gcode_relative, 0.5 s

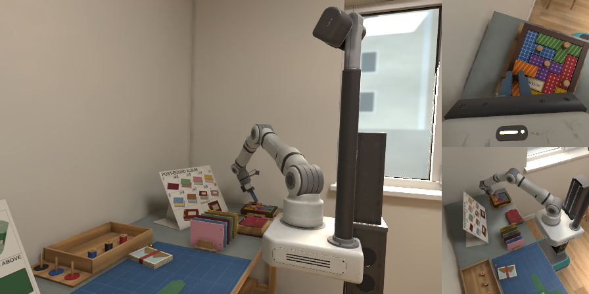R 389 -572 869, -45 -21 -87, -42 91 -1, 12. Camera -40 1089 1277, 37 -93 -6, -93 -37 3

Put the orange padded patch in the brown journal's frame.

G91 G1 X-0.4 Y1.0 Z-7.9 A0.0 B0.0 C0.0 S0.0
